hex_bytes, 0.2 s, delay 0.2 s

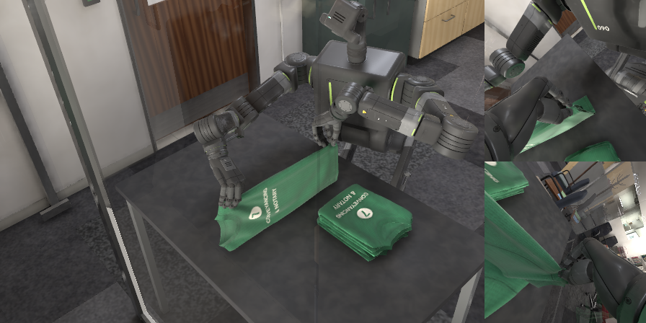R -113 968 1049, -15 96 -25, 65 -9 -75, 0, tips 14 36 125, 21 48 125, 6 51 126, -13 47 121, -28 49 109. L 205 969 1317, 6 100 -7, 63 -9 -77, 0, tips 15 -36 125, 21 -50 126, 3 -51 126, -13 -47 122, -28 -49 110. Base. Camera 1152, -5 62 79, 100 9 0

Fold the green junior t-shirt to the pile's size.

8018097FD800800800FE88008008008008008008008008008008008008008008008048077FF800800800FFF800800800800800800800800800800800800800800800800800800
